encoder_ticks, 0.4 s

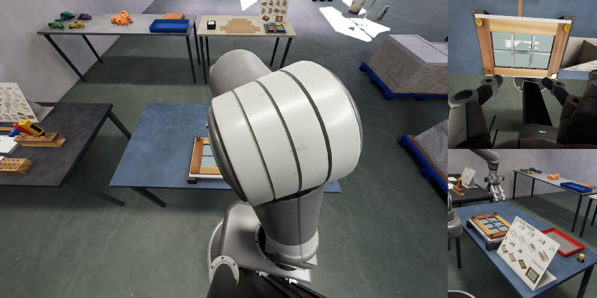R joints -88 19 -64 112 0 72 75, 447 250 1134, 0 0 -100, 17 -99 0, 80, tips 0 -52 176, 30 125 157, 0 51 178, -30 125 157. Torso joints 823. Base. Head 11 57. Camera 9 170 1679, 53 11 -84, 19 -98 0
1045,2269,1315,3320,2048,2867,2906,80,0,-52,176,30,125,157,0,51,178,-30,125,157,823,0,0,2048,2175,2697

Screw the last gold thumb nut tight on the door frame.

done
